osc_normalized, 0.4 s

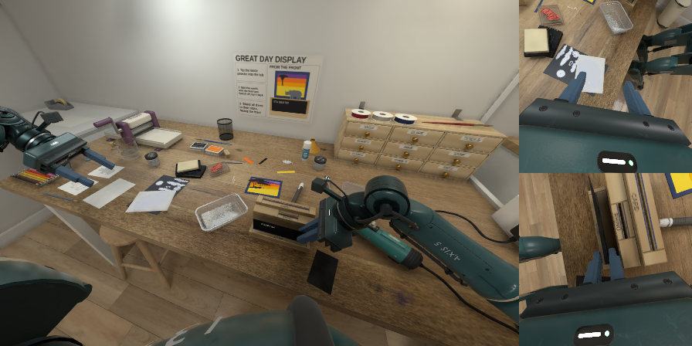R 381 -35 54, 5 55 -84, 100 -9 0, 14. L 386 538 151, 13 -72 -68, -98 -18 1, 68. Base. Camera 114 19 447, 77 17 -61, 22 -98 0

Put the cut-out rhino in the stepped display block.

[-0.013, -0.103, 0.165, 0.000, 0.000, 0.000, 0.55, 0.000, 0.000, 0.000, 0.000, 0.000, 0.000, -0.23, 0.000, 0.000, 0.000]
